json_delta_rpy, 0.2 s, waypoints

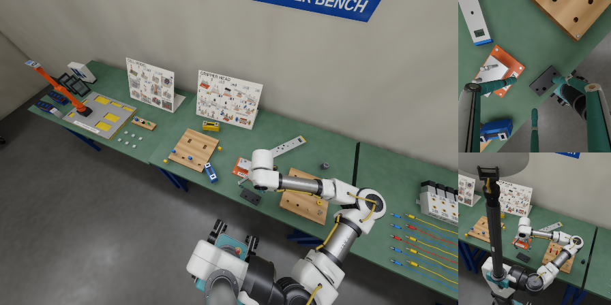R 407 25 115, 1 2 -100, -99 -15 -1, 91, tips 0 -52 199, 45 26 199, -45 26 199. Base. Camera 114 21 972, 43 20 -88, 41 -91 0

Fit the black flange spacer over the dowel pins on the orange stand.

{"arm": {"position": {"x": -30.5, "y": -9.8, "z": -36.9}, "rotation": {"roll": -0.2, "pitch": 0.5, "yaw": -8.5}, "grip": 0.53, "thumb": {"thumb_x": 0.0, "thumb_y": -0.7, "thumb_z": 0.0}, "index": {"index_x": 1.2, "index_y": 0.4, "index_z": -0.1}, "middle": {"middle_x": -0.9, "middle_y": 0.5, "middle_z": 0.0}}, "base": {"forward": 0.0, "left": 0.1, "turn_left": 0.0}}
